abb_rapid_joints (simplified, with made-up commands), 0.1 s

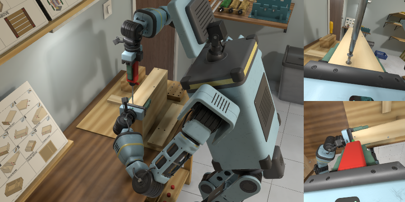R joints 146 0 -95 77 -58 92 -103, 435 69 375, 2 1 -100, 0 -100 -1, 42. L joints 53 37 -45 112 -59 41 -68, 424 7 197, 1 -100 0, -100 -1 0, 75. Torso joints 437. Base. Camera -193 1407 1281, 30 -76 -58, -93 -37 0
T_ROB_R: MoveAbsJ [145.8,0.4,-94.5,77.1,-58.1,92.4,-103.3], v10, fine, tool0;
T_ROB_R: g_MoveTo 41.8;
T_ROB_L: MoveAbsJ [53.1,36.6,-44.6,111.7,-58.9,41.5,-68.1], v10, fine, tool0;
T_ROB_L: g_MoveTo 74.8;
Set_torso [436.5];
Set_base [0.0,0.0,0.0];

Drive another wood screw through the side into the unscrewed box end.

T_ROB_R: MoveAbsJ [145.1,0.3,-95.3,77.9,-58.6,91.6,-102.9], v80, fine, tool0;
T_ROB_R: g_MoveTo 32.0;
T_ROB_L: MoveAbsJ [53.1,36.7,-44.5,112.0,-59.3,41.0,-68.1], v30, fine, tool0;
T_ROB_L: g_MoveTo 64.8;
Set_torso [435.6];
